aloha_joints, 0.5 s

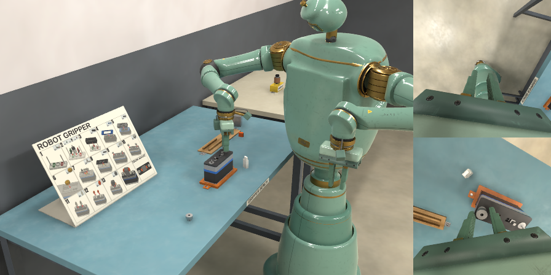R joints 77 48 -86 121 108 -107 135, 385 -190 112, 0 -1 -100, 47 88 -1, 32. L joints 99 77 -98 126 121 -104 -74, 364 340 187, 1 0 -100, 41 -91 0, 23. Torso joints 381. Base. Camera 1299 1056 845, -50 -76 -41, -83 56 -2
[1.736, 1.335, -1.715, 2.193, 2.109, -1.812, -1.296, 0.21, 1.336, 0.836, -1.507, 2.107, 1.881, -1.866, 2.359, 0.29, 0.381, 0.000, 0.000, 0.000]

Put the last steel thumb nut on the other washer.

[1.736, 1.335, -1.715, 2.195, 2.109, -1.813, -1.294, 0.21, 1.450, 0.980, -1.467, 2.177, 2.060, -1.932, 2.248, 0.29, 0.381, 0.000, 0.000, 0.000]
